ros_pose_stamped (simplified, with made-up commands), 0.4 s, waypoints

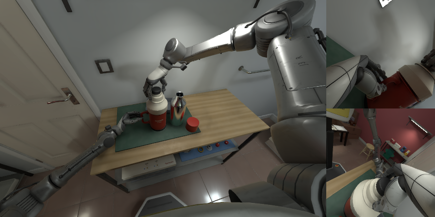R 603 -74 1125, 1 0 -100, -30 95 0, 62, tips 12 13 134, 25 92 135, 6 91 135, -11 85 132. L 602 37 964, 1 -100 0, -100 -1 1, 8, tips 16 -35 134, 30 -59 135, 7 -60 135, -11 -60 131. Base. Head -11 46. Camera 135 -16 1499, 68 -14 -72, -19 -98 0
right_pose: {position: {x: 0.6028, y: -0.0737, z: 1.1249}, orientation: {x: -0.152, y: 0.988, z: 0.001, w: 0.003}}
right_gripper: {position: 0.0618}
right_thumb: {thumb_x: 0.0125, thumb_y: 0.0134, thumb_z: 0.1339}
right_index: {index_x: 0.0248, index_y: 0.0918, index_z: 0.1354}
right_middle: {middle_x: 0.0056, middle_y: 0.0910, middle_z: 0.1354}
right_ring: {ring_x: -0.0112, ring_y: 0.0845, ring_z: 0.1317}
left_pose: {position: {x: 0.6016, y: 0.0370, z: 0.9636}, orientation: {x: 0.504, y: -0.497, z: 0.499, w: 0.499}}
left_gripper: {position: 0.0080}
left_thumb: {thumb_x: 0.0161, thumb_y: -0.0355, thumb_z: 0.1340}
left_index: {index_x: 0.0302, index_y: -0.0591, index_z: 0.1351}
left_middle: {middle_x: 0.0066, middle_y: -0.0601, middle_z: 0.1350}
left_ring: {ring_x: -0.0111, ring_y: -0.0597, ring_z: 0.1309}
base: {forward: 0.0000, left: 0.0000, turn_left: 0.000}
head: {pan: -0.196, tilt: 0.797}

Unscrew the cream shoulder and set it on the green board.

right_pose: {position: {x: 0.6010, y: -0.0729, z: 1.1232}, orientation: {x: -0.558, y: 0.830, z: -0.002, w: 0.000}}
right_gripper: {position: 0.0472}
right_thumb: {thumb_x: 0.0155, thumb_y: 0.0571, thumb_z: 0.1218}
right_index: {index_x: 0.0232, index_y: 0.0628, index_z: 0.1312}
right_middle: {middle_x: 0.0065, middle_y: 0.0752, middle_z: 0.1330}
right_ring: {ring_x: -0.0113, ring_y: 0.0843, ring_z: 0.1317}
left_pose: {position: {x: 0.6022, y: 0.0372, z: 0.9638}, orientation: {x: 0.502, y: -0.498, z: 0.501, w: 0.498}}
left_gripper: {position: 0.0000}
left_thumb: {thumb_x: 0.0171, thumb_y: -0.0781, thumb_z: 0.1120}
left_index: {index_x: 0.0213, index_y: -0.0390, index_z: 0.1250}
left_middle: {middle_x: 0.0059, middle_y: -0.0483, middle_z: 0.1289}
left_ring: {ring_x: -0.0111, ring_y: -0.0551, ring_z: 0.1287}
base: {forward: 0.0000, left: -0.0001, turn_left: 0.000}
head: {pan: -0.195, tilt: 0.796}
